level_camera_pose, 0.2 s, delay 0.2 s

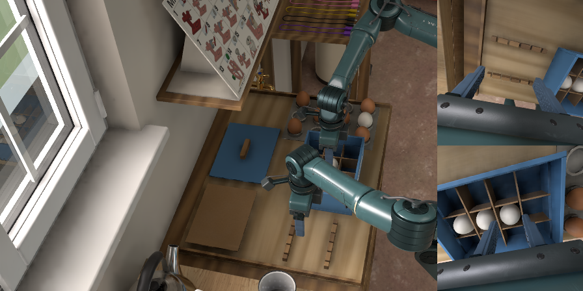R 164 1336 1211, 0 100 0, 29 0 96, 43. L 68 1289 965, 0 100 0, 28 0 96, 86. Base. Camera 1428, -8 72 69, 99 11 0
R541834553500600500529500596043 L517822491500600500528500596086 B500500500

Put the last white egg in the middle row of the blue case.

R550827566501600500529500596053
